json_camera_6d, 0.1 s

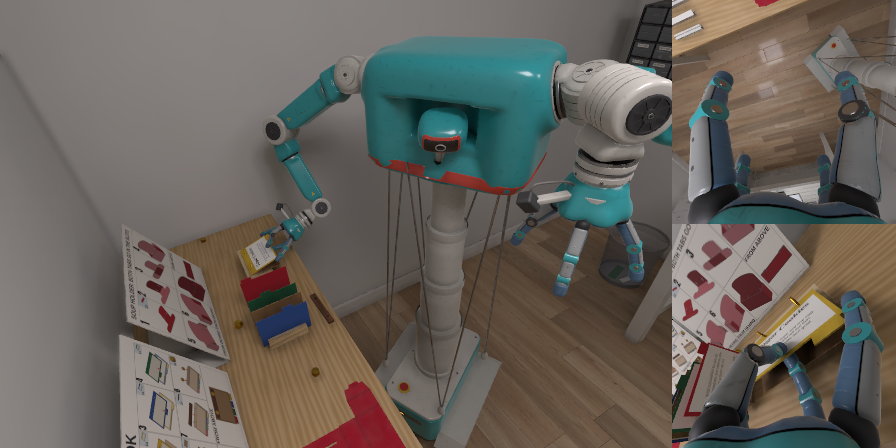R -222 75 1257, -79 61 -9, 41 64 65, 0, tips 0 -4 123, 78 0 121, 0 6 123, -79 0 120. L 329 43 524, 11 80 59, -80 -29 53, 126, tips 0 73 123, 73 0 123, 0 -73 123, -73 0 123. Base. Camera 851, -11 -80 -59
{"right": {"position": [-0.222, 0.075, 1.257], "rotation": [-0.452, -0.474, 0.756, 0.415, 0.638, 0.648], "gripper": 0.000, "thumb": [0.000, -0.004, 0.123], "index": [0.078, 0.000, 0.121], "middle": [0.000, 0.006, 0.123], "ring": [-0.079, 0.000, 0.120]}, "left": {"position": [0.329, 0.043, 0.524], "rotation": [-0.590, 0.530, -0.609, -0.800, -0.285, 0.528], "gripper": 0.126, "thumb": [0.000, 0.073, 0.123], "index": [0.073, 0.000, 0.123], "middle": [0.000, -0.073, 0.123], "ring": [-0.073, 0.000, 0.123]}, "base": [0.000, 0.000, 0.000]}

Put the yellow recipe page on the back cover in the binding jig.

{"right": {"position": [-0.222, 0.074, 1.257], "rotation": [-0.452, -0.475, 0.755, 0.413, 0.639, 0.649], "gripper": 0.000, "thumb": [0.000, -0.007, 0.122], "index": [0.078, 0.000, 0.121], "middle": [0.000, 0.008, 0.122], "ring": [-0.080, 0.000, 0.120]}, "left": {"position": [0.329, 0.043, 0.524], "rotation": [-0.591, 0.530, -0.609, -0.800, -0.286, 0.528], "gripper": 0.126, "thumb": [0.000, 0.073, 0.123], "index": [0.073, 0.000, 0.123], "middle": [0.000, -0.073, 0.123], "ring": [-0.073, 0.000, 0.123]}, "base": [0.000, 0.000, 0.000]}
